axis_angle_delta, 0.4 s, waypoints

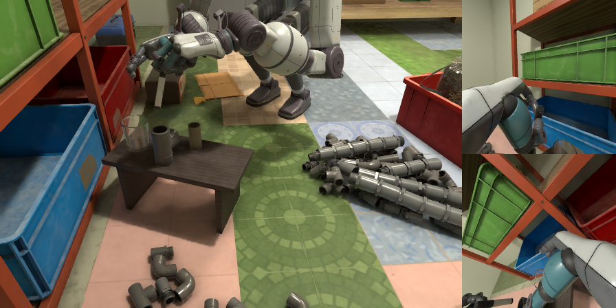R 735 -23 413, 68 71 -19, 67 -71 -22, 119, tips 21 -14 152, 30 130 154, 6 130 155. L 825 144 452, 43 -56 -71, -88 -11 -45, 6, tips 24 -39 133, 27 -73 135, 9 -56 79. Camera 1342 839 783, -62 -54 -58, -66 75 0

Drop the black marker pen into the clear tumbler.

right position: 0.0 0.0 0.0
left position: 4.6 -8.4 -1.5; rotation: -0.36 0.89 0.28 26.5; gripper: 0.0; thumb: 0.1 -0.9 -0.3; index: 0.2 0.9 -0.5; middle: 0.0 0.1 0.1
